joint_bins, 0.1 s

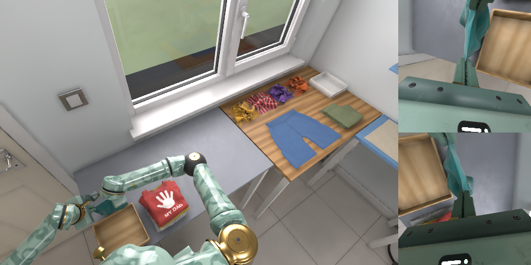R joints 90 17 -86 100 -151 103 140, 526 -5 156, 35 9 -93, 94 -1 35, 2. L joints 78 37 -73 111 -148 94 129, 527 98 148, 34 -23 -91, -94 1 -35, 3. Torso joints 275. Base. Camera 68 -67 1049, 48 -38 -79, -56 -83 5

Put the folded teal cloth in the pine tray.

128 128 125 135 123 131 134 0 126 131 126 136 122 129 132 0 128 128 128 128
